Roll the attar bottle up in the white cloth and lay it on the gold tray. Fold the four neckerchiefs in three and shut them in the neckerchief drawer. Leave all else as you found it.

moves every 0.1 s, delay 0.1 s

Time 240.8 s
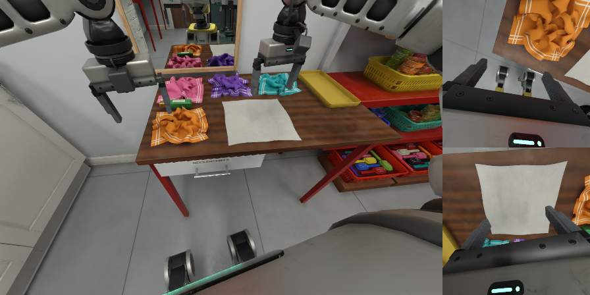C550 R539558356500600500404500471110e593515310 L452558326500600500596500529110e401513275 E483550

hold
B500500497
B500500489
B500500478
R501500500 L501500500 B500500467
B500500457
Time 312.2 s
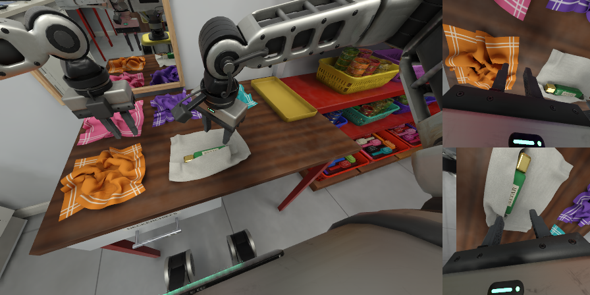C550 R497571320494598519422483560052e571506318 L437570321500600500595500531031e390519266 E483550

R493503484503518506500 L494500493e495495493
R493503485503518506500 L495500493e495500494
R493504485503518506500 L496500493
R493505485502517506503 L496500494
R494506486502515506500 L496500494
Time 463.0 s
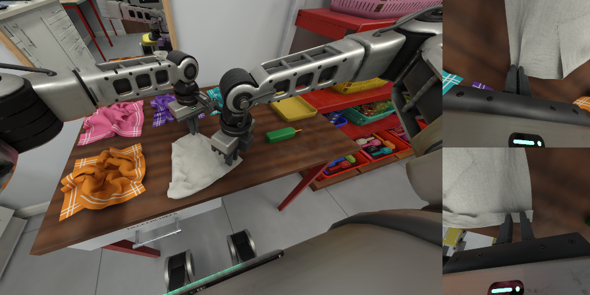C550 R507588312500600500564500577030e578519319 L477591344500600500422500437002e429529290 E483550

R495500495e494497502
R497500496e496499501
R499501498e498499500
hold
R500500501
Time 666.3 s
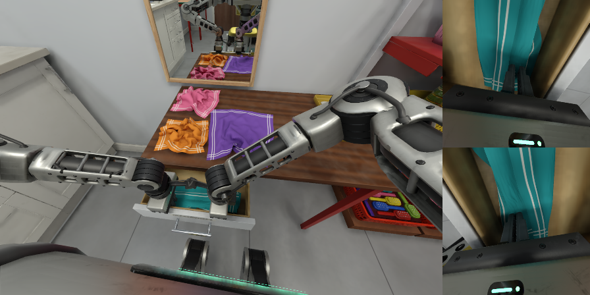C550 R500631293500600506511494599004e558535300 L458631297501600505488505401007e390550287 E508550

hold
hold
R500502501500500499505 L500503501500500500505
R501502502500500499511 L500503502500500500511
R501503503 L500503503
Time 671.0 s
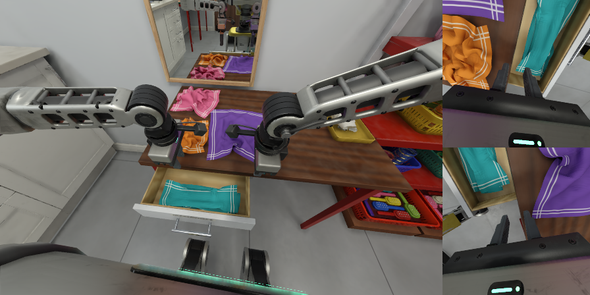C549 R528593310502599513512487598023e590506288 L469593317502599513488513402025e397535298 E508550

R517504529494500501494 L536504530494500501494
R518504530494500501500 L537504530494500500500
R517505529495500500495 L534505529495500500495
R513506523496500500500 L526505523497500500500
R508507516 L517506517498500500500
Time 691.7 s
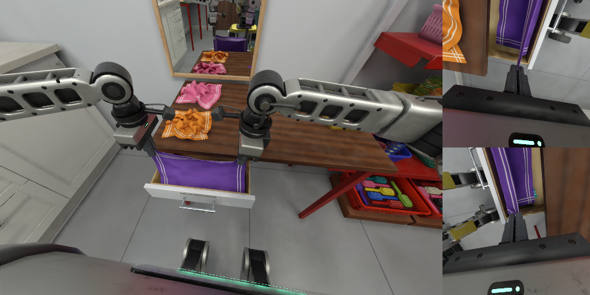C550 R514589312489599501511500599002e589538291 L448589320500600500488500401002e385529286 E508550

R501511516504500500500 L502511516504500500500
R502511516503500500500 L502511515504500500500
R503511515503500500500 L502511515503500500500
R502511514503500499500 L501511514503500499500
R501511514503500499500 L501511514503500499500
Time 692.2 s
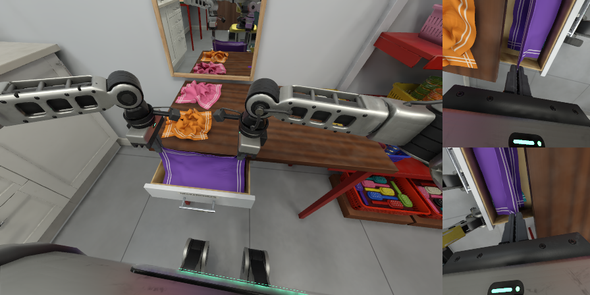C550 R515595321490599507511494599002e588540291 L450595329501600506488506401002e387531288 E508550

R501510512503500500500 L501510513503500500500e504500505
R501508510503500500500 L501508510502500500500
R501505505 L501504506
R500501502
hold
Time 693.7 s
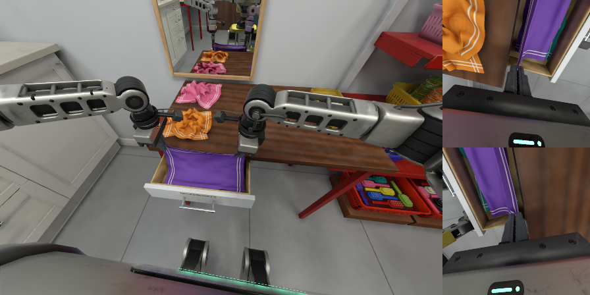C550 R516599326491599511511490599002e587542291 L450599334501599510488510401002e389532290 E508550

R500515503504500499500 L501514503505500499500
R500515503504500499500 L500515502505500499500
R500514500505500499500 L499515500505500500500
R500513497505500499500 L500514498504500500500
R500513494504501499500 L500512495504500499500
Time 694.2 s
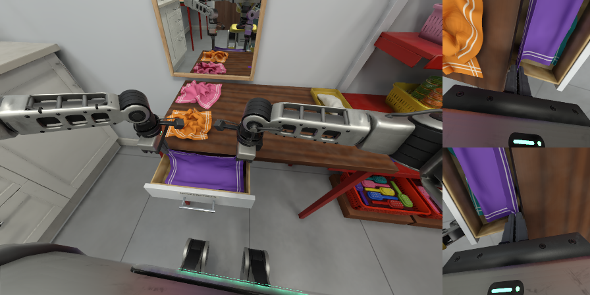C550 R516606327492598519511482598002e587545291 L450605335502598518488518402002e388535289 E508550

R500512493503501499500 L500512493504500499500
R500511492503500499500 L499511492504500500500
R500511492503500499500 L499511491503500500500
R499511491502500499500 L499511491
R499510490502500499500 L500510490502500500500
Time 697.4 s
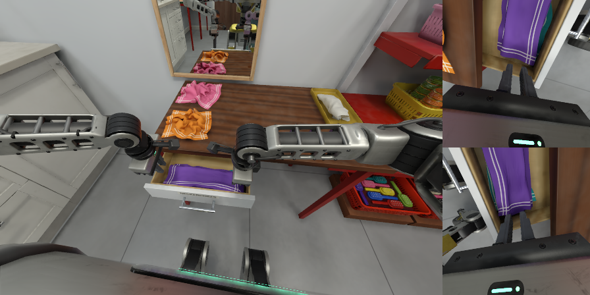C550 R513607312498598519511481598016e586547290 L449607320502598518488518402016e383535282 E508550

R493468518497501498500 L502469517497500500495
R494472516498501498500 L502472516497500500500
R495477513498500499500 L502477513
R497487508 L501487507
hold
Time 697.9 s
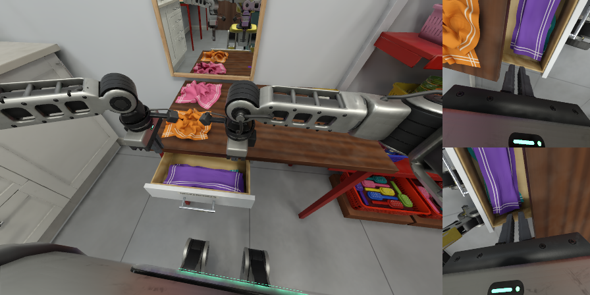C550 R510592320501599514511486598010e580539295 L450592328502599514488514402008e385531286 E508550

R500500500 L500500500
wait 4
L499501501
hold
hold
hold
R494500511499499502503 L497499512498500501503
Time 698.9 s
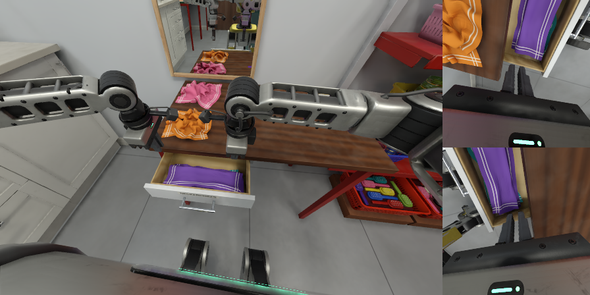C550 R510592320501599514511486598010e580538295 L450592328502599514488514402008e385531286 E508550

R487499522498498505496 L494499526497500501503
R482498530497497508500 L493498537497500500495
R479497532498497509495 L492498540497500500489
R478498533498497510500 L492497540496500501500e516496518
R477499533498496510500 L492499538496500501500
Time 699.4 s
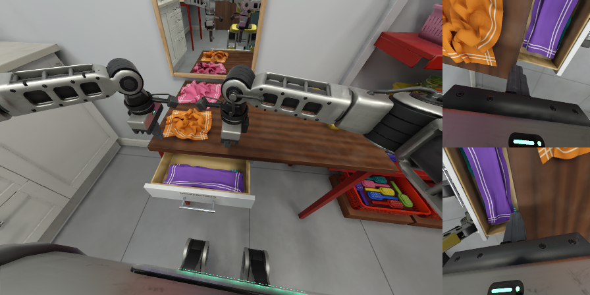C550 R504591332491599510509491599000e575539297 L447591342501600509488509401000e390531292 E508550

R475501532498496509500 L494500534497500501500
R471502531499497509500 L496503530497500500500
R468507530499497509500 L498507527497500500500
R468511529499497509500 L499511525498499501500
R474514523499498507500 L499514519498500501500
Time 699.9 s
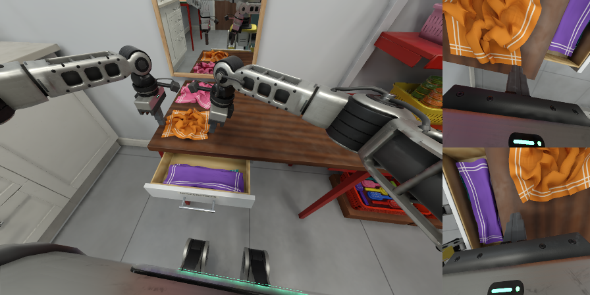C550 R488593350472596505503496600000e554542299 L444593361500600501488501401000e403531303 E508550

R482514515500499505500 L499515512499500500500
R490515507 L500515505
R496516503 L500516501
R500516501 L500516500
R500515500 L500517500
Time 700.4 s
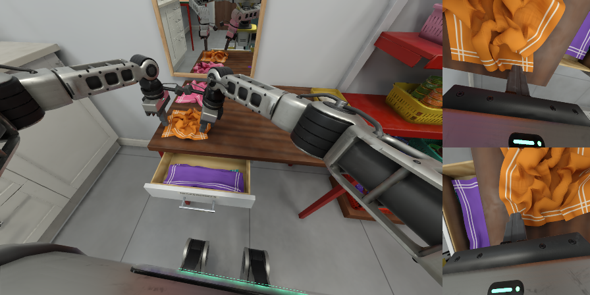C550 R481600356466594504502497600000e544544298 L444600365500600500488500401000e406534305 E508550

R499514500 L500515501
R499511500 L500512500
R500506500 L500507500
R501502500
hold
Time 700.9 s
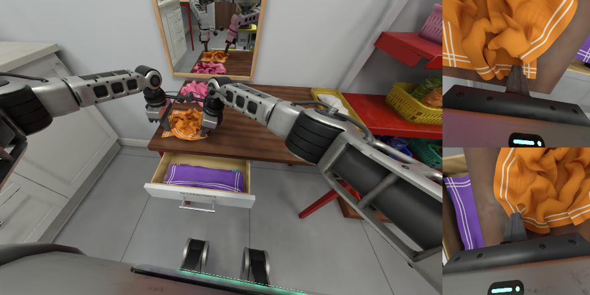C550 R481606356466594504502496600000e543546297 L444607365500600500488500401000e407538305 E508550

hold
R507502497499501500500 L501502497
R514502493499502500500 L502502494e498497500
R519502490499503500500 L502502492
R521502489498504500500 L503502491
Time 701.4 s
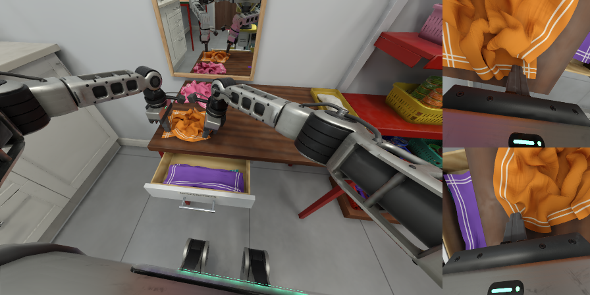C550 R484606354466594504504497600000e548547297 L445607364500600501488501401000e406537305 E508550

R523502488498504500500 L503502490
R524502487498504500500 L503502490
R523502487498504500500 L504502490
R522502488498504499500 L505502489
R523502488498504499500 L505502488
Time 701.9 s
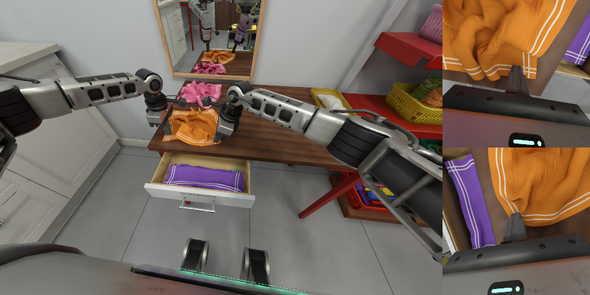C550 R495606348465594504511499599000e565550296 L446607359500600501488501401000e404537303 E508550

R524502487498504500500 L506502488
R524502487498504500500 L508502487
R524502487498503500500 L509502487
R523502487498503500500 L509502487
R522502488498503499500 L509502487
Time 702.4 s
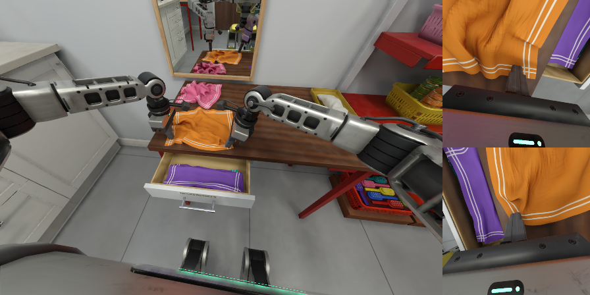C550 R507606341465594504517502598000e579551292 L450607353500600501488501401000e402537302 E508550

R519502489498503499500 L508502489
R516502491 L506502491
R510502495499501500500
R504502498
hold
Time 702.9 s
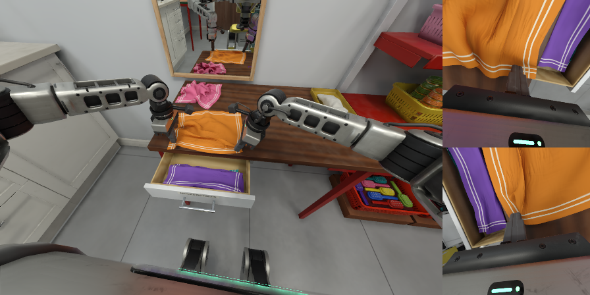C550 R514606337465594504521503598000e588551288 L453607349500600501488501401000e401537301 E508550

hold
R502496499499499496500
R502489500500498492500
R501484502500497490500
R501483502500496490500
R503485508499496489500
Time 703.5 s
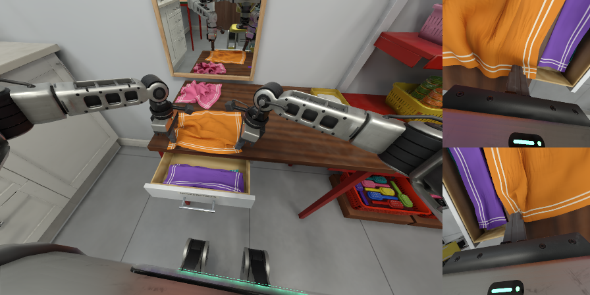C550 R515601338476597503518502598000e584546292 L453607349500600501488501401000e401537301 E508550

R504488514499496489500
R505491518499497490500
R505493518500497492500
R503496512
hold
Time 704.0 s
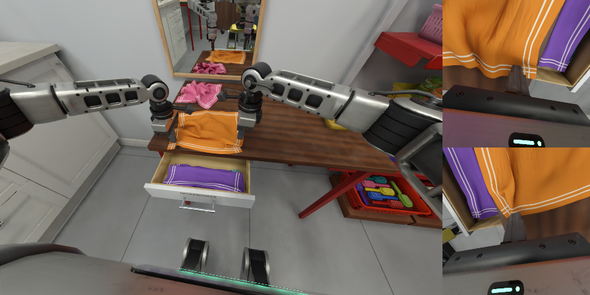C550 R517596344492600501512500599000e576540296 L453607349500600501488501401000e401537301 E508550

hold
hold
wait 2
R500501501
R500501502
hold
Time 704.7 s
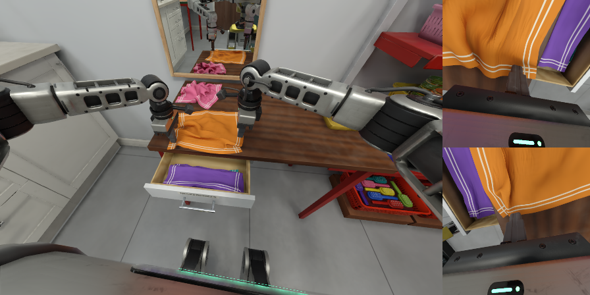C550 R517596346492600501512500599000e575540296 L453607349500600501488501401000e401537301 E508550

hold
hold
R499504499499500497528
R499508498499500495540
R500511497500500495540
R501512498500500496518
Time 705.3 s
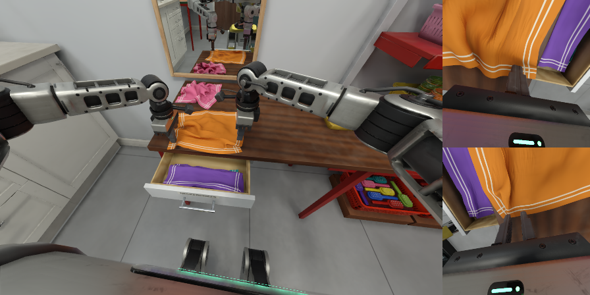C550 R517597345496600500512500599034e573540297 L453607349500600501488501401000e401537301 E508550

R499514499
R499516500
R500516500
R500514500
R500509500
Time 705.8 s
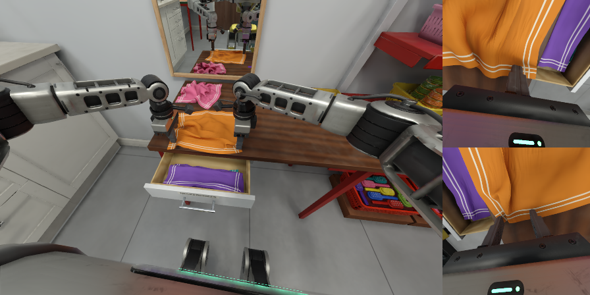C550 R517606345500600500512500599052e571544297 L453607349500600501488501401000e401537301 E508550

R501504500500500500506
R501502501
R501502502500500500511
R500502502
R500502503500500499509
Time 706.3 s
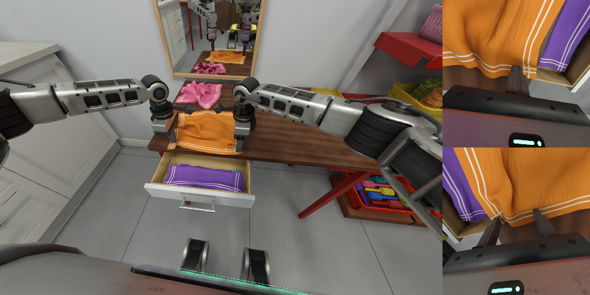C550 R517607345499600500512500599065e570544297 L453607349500600501488501401000e401537301 E508550

R501502503
R501502504500500500510
R501502504
R500502504500500500509
R501502504
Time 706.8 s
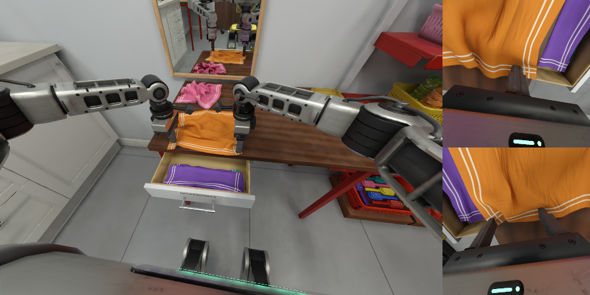C550 R517607347500600500512500599084e569544297 L453607349500600501488501401000e401537301 E508550

R501502504500500500507
R501502503
R500502503500500500505
R500502503
R501502502
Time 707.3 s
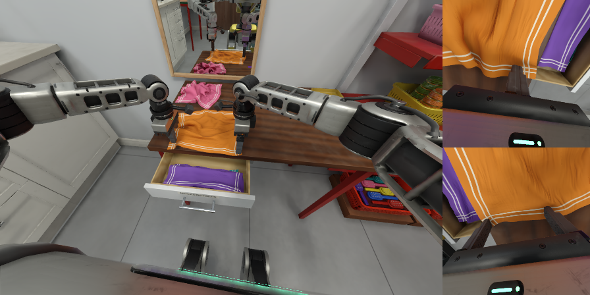C550 R517607348500600500512500599105e568543297 L453607349500600501488501401000e401537301 E508550

hold
R501500501
R500493499
R500485498
R500482497
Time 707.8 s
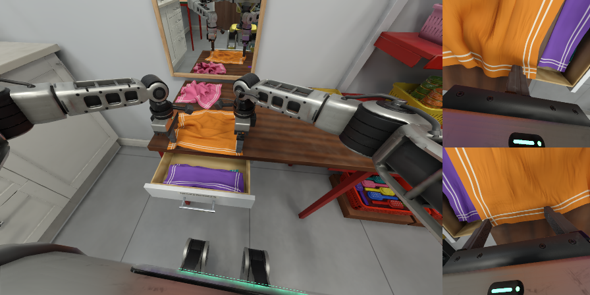C550 R518605348500600500512500599105e568543297 L453607349500600500488501401000e401537301 E508550

R501484497500500500474
R500489495
R499493495500500500460
R499495495500500500460
R500496495500500500460
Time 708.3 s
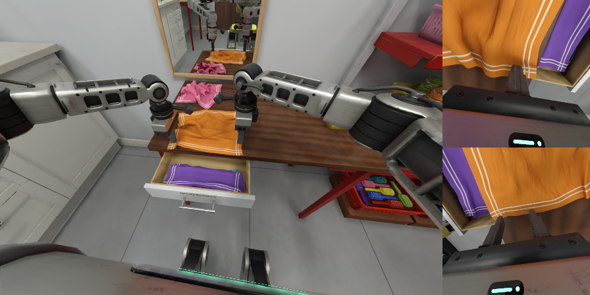C550 R518598346500600500512500599039e571540298 L453607349500600501488501401000e401537301 E508550

R500497495500500500461
R500498496
hold
hold
hold
R499506499
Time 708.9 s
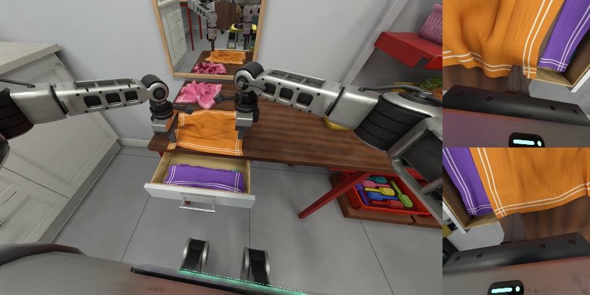C550 R518597344500600500512500599000e572539297 L453607349500600501488501401000e401537301 E508550

R499513497
R499518497
R499518498
R498517497
R499514497
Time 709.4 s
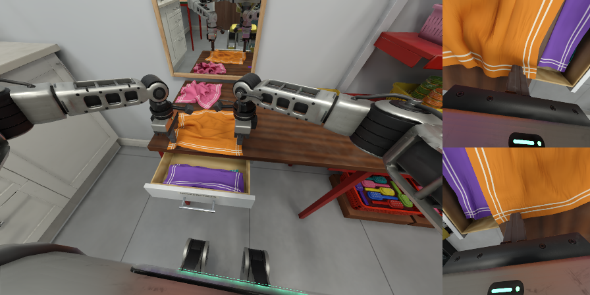C550 R517604343500600500511500599000e572542297 L453607349500600501488501401000e401537301 E508550

R499509499
R500503500
hold
L500502499
R500503499 L500502498
R500502495 L499502494
R500502490 L497502489
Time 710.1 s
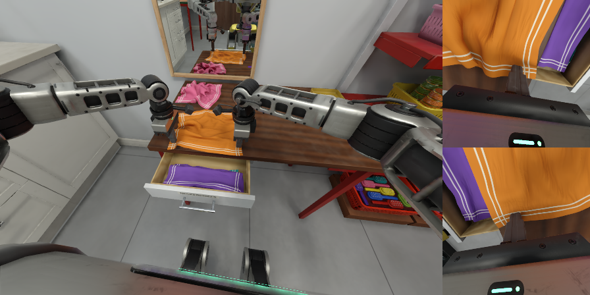C550 R517607342500600501511499599000e572544296 L453607349500600501488501401000e401537301 E508550

R501503487 L496502485
R501502486 L497502485
R501499488 L498499488
R500495492 L498495492
R500486495 L498486496
